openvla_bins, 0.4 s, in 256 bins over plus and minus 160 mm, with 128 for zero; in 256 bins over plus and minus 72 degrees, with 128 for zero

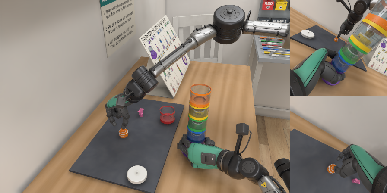R -92 97 805, 3 85 53, -87 -24 43, 10, tips 13 29 124, 15 65 126, 7 43 74, -10 41 66, -22 39 60. L 157 138 748, -1 -19 98, 100 -6 -1, 39, tips 15 -16 124, 24 -68 125, 6 -73 125, -10 -44 55, -22 -42 51. Base. Camera 558, -4 -85 -53

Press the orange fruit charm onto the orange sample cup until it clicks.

128 131 130 128 128 128 27 129 128 129 128 128 128 128 128 128 128 128 128 128 128 128 128 128 128 128 128 128 65 128 128 128 128 128 128 128 128 128 128 128 128 128 128 128 128 128 128
